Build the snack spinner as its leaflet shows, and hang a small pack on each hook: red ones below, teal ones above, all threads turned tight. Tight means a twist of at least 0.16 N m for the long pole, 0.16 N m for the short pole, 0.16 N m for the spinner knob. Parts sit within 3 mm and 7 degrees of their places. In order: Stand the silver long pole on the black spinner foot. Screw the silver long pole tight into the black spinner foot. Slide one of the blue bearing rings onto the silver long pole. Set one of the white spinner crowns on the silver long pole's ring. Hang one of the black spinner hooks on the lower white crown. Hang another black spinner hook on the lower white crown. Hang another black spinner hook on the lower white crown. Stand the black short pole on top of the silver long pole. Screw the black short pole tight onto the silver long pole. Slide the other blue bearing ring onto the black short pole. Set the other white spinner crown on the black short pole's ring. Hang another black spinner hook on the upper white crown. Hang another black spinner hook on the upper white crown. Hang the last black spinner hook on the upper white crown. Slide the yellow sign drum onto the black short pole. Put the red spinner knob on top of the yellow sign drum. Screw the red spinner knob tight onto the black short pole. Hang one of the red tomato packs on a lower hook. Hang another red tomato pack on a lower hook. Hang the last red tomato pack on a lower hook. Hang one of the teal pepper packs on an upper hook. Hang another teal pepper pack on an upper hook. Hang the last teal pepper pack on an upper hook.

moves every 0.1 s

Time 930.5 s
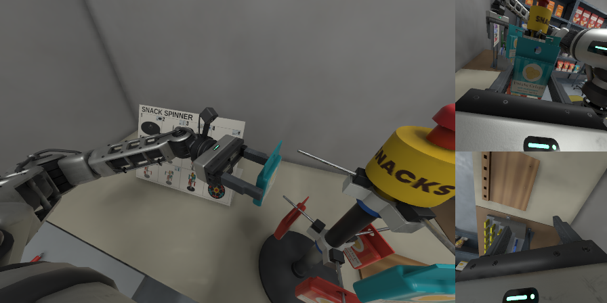C540 R627553281500600500483500598086e623518212 L516552292583495444444501417069e401562302 E520540

L503493498499500500500
L505488496
L508483495499499500500
L510485494
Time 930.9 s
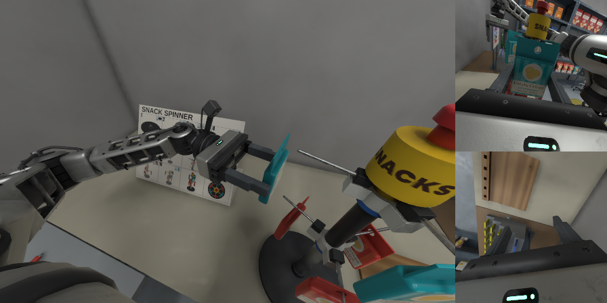C540 R628553281500600500483500598086e623518212 L518547291583495445445499417069e403561304 E520540

L510491493
L510496493
L510500493
L511502493
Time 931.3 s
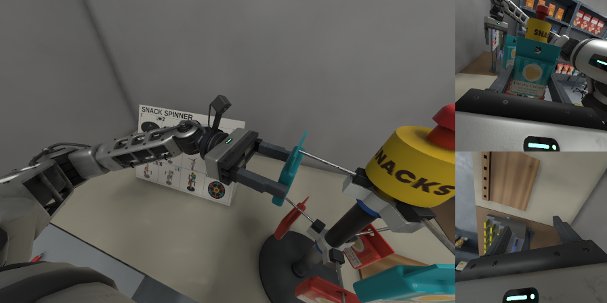C540 R627553281500600500483500598086e623518212 L523545288583494445445499417069e407561307 E520540

L511503493
L511503493
L510503493
L506504495
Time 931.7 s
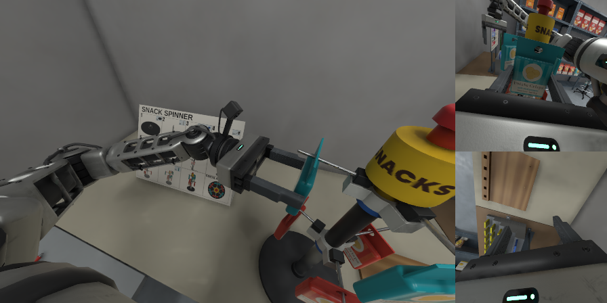C540 R627553281500600500483500598086e623518212 L527546285583494445445499417069e411562308 E520540

L503503498
hold
hold
hold
L500500500500500500517
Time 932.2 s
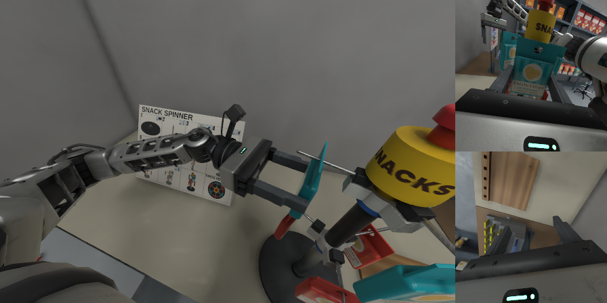C540 R627553281500600500483500598086e623518212 L528547284583494445445499417069e412563309 E520540

hold
hold
hold
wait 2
L493501504e493496498
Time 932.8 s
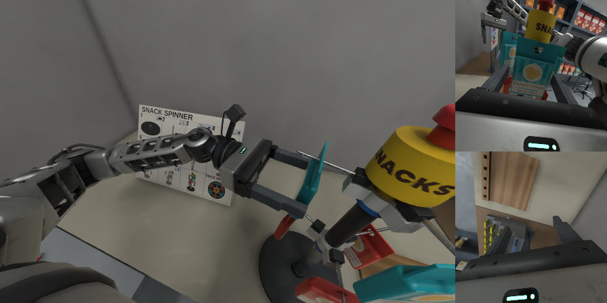C540 R627553281500600500483500598086e623518212 L528547284583494445445499417086e412563309 E520540

L485501510
L474502517
L465503523
L460503526
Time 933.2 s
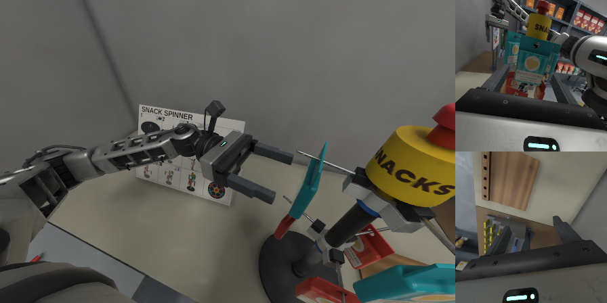C540 R627553281500600500483500598086e623518212 L517548291584494445445499416086e402561303 E520540

L459503527
L461502526
L466502522
L480501513
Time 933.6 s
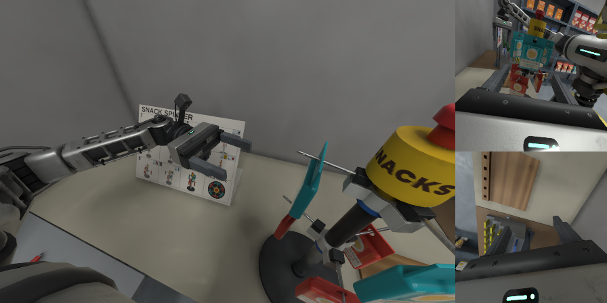C540 R628553281500600500483500598086e623518212 L500549302584494445445499416086e392556296 E520540

hold
hold
hold
hold
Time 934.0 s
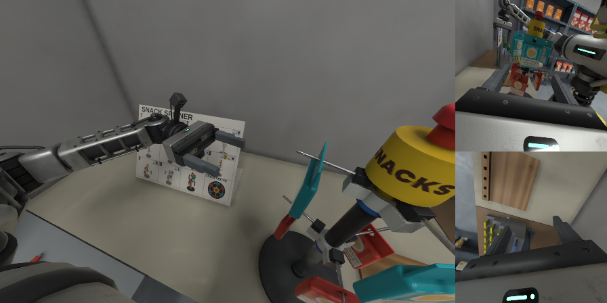C540 R627553281500600500483500598086e623518212 L499549303583494445445499416086e391555296 E520540

hold
hold
hold
hold
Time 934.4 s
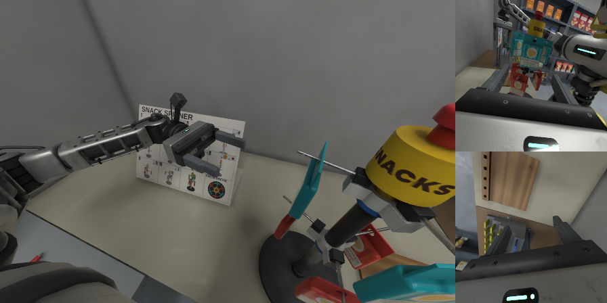C540 R627553281500600500483500598086e623518212 L499549303583494445445499417086e391555296 E520540

hold
hold
hold
hold
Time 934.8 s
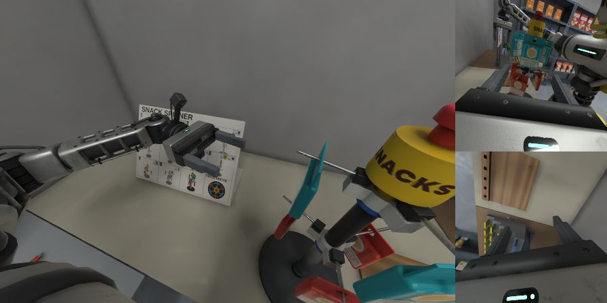C540 R627553281500600500483500598086e623518212 L499549303583494445445499417086e391555296 E520540

done
